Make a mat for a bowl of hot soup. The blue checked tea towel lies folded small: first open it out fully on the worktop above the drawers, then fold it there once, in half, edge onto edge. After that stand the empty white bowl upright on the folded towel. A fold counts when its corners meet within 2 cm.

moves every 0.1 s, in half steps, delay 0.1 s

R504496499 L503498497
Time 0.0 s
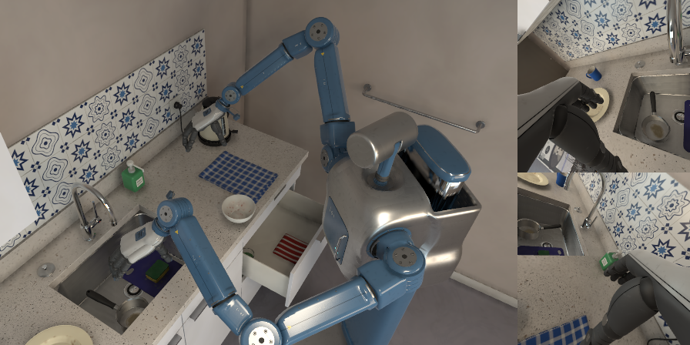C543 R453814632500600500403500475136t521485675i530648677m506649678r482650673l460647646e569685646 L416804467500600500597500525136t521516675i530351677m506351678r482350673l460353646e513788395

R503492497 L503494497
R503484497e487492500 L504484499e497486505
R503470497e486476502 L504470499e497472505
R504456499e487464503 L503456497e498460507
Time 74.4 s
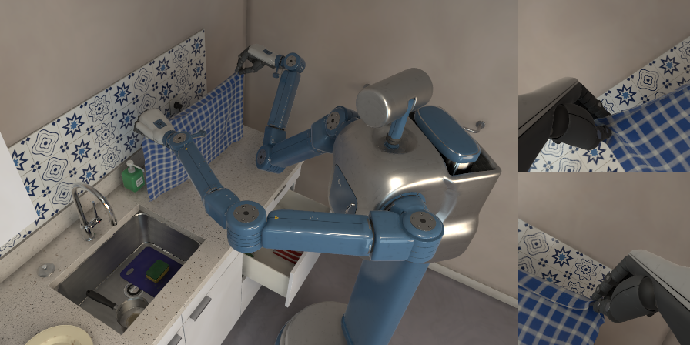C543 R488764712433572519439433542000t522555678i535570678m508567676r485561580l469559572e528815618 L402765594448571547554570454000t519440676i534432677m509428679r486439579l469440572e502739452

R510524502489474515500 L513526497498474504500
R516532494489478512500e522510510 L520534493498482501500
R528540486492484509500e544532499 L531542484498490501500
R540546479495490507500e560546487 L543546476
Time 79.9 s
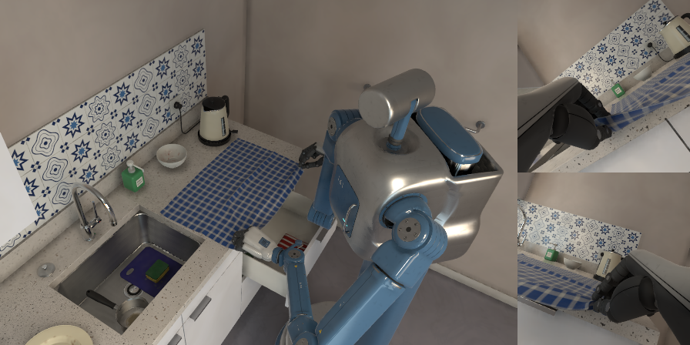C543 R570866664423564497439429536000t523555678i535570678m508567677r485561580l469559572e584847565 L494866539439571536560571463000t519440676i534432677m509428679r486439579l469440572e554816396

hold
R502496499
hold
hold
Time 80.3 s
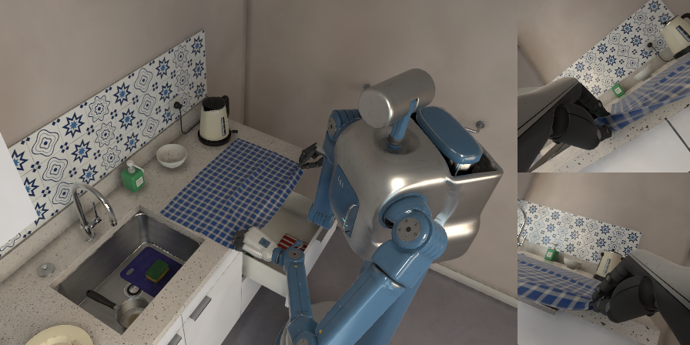C543 R570866664423564497439429536000t523555678i535570678m508567677r485561580l469559572e584847565 L494866538439571536560571463000t519440676i534432677m509428679r486439579l469440572e554816396

hold
Rt505550474i493480490m498484488r500500501l500500501 Lt508457476i493517491m498522485r500500501l500500501
Rt501518491i498504499m500509498r501497504l501499502 Lt504487493i498493500m500496497r500501502l500500504
Rt499478500i503533501m501533502r500499507l501498506 Lt502527501i502464503m501471500r500503508l501502507
Rt499460501i502538500m500538503r500498508l501497506 Lt502543502i501458501m501466500r500503512l501503506
Rt498456501i500534499m500533502 Lt501549503i500465499m500467500l500502504
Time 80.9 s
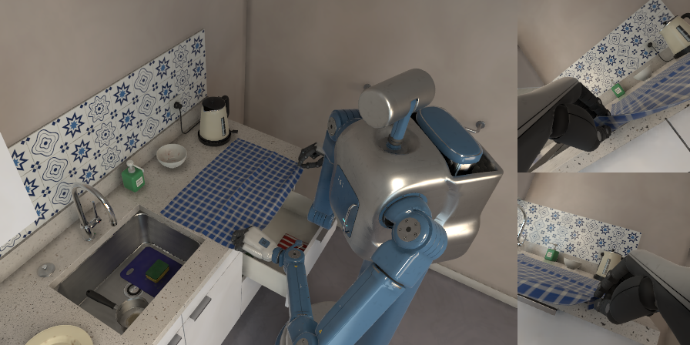C543 R570866664423564497439429536016t522551676i534589679m509587677r486559585l469558577e584847565 L494866538439571536560571463016t521448675i535410680m509411678r486441585l469442577e554816396

Rt499477500i499517499m500521500r500500503l500500502 Lt500524500m500481499r500501506l500500502
Rt500495499m500510500r500500503l501500502 Lt500506499i499495499r500500503l500500502
Ri500501500r500500503l501500502 Lt500498500m500498500l501500502
Rr500500503l500500502 Lr500500501l500500502
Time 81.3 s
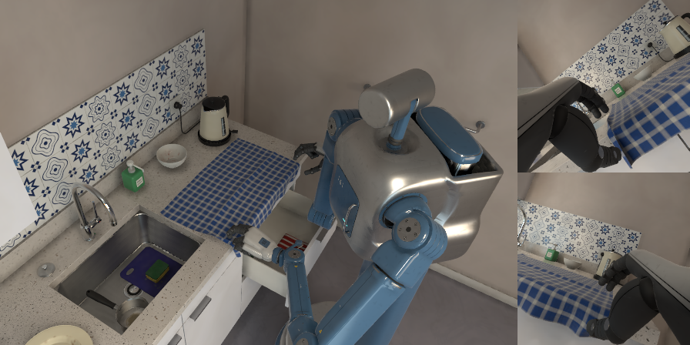C543 R570866664423564497439429536075t521518677i534615678m509615678r486558591l470556581e584847565 L494866538439571536560571464076t522483676i534385678m509385678r486443594l469443581e554816396

Rr500500503l500500502 Ll501500502
R507498496r500499502l500500502e494500505 L506498498501500502500
R512496492500498503500e491500511 L513498494504500505500l501501501
R521494487500496506500l501499502e496500511 L521502487505500509500l500501501
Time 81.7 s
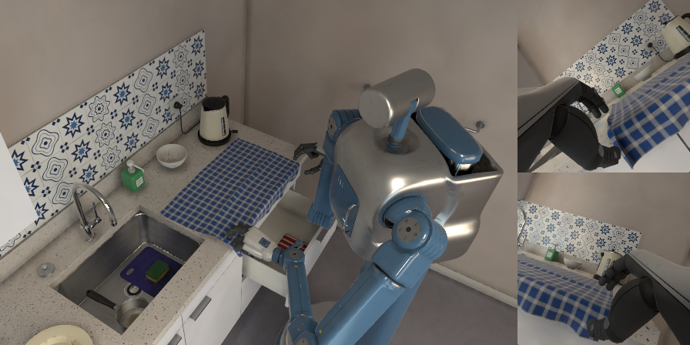C543 R570866663423564497439429536075t521518677i533614678m509615678r486558593l469556583e583847566 L494866538439570537560572464075t522482677i534385678m509385678r486443594l470443583e555817395

R532490483499494508500e512500508 L531504481507500515500l500501501
R541492480499494511500 L536506477510500518500l500501501
R540500482498490513500e538500504 L537510479513498518500e532516494
R529512485499488517500e554500504 L531518484513498518500
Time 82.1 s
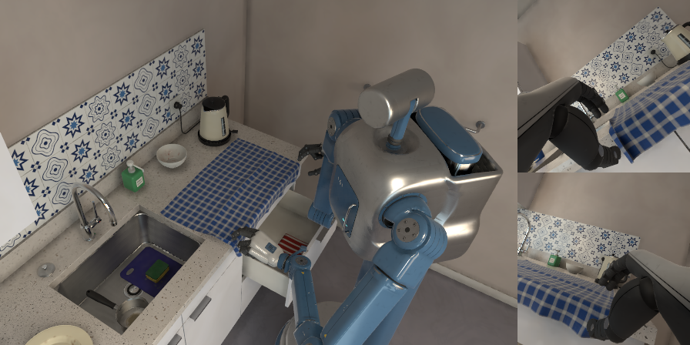C543 R576865659419558493443425534075t521518677i533614678m509615678r486557594l470555585e587847568 L500867535432561540552579468075t522482677i534385678m509385678r486443594l469445584e562820393

R519528491499486520500e565498508 L521526487510500518500
R511538498500484521500e570496514 L513530491509500516500
R508540501500484521500e572492522 L510528494509500516500
R507534499500486518500e564490522 L510526496509500513500
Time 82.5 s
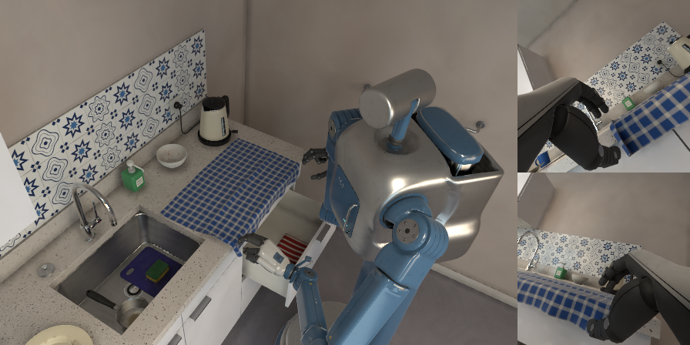C543 R580871658412544483453416527075t521518677i533614678m509615678r486557594l470555585e602846571 L504872532424547545540588476075t522482677i534385678m509385678r486443594l469445584e565823396

R506526498498492513500e546492516 L509518495505500509500
R506514498500496506500e526494509 L505508496502500506500
Re513498502 L503502497
R502498499500500500500
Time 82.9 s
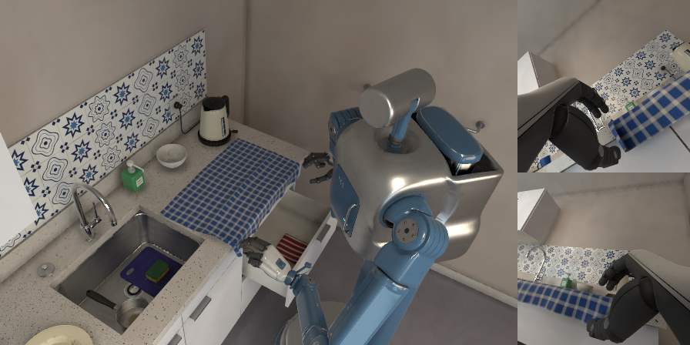C543 R580875657410538478458413526075t521518677i533614678m509615678r486557594l470555585e609845573 L505875532422541547536591479075t522482677i534385678m509385678r486443594l469445584e566825398

hold
hold
hold
hold
L502500499
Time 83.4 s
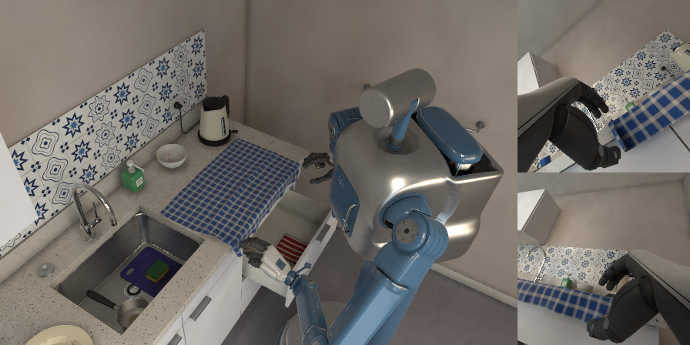C543 R580875657410538478458413526075t521518677i533614678m509615678r486557594l470555585e609845573 L505875532422542546536591478075t522482677i534385678m509385678r486443594l469445584e566825398

hold
hold
hold
R502498499504506499500t500497500i500504500m500503500 L500496506t500504500i500497500m500496500
R500496497508512501500t500493500i500507500m500507500e473506484 L498494510501500502500t500507500i500493500m500493500
